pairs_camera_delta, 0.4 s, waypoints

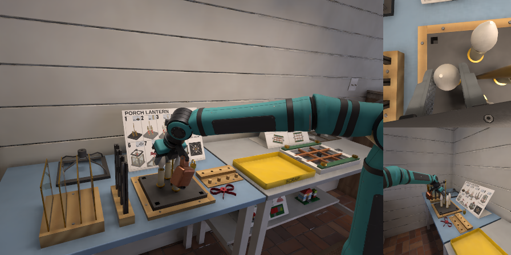R -117 129 866, -39 63 68, 81 -12 58, 31. Base. Camera 555, 7 -95 -31

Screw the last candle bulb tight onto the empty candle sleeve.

position x=-3 y=+1 z=+0 rotation rx=-3.3 ry=+38.1 rz=+12.7 grip=-5 | base forward=+0 left=+0 turn_left=+0.0
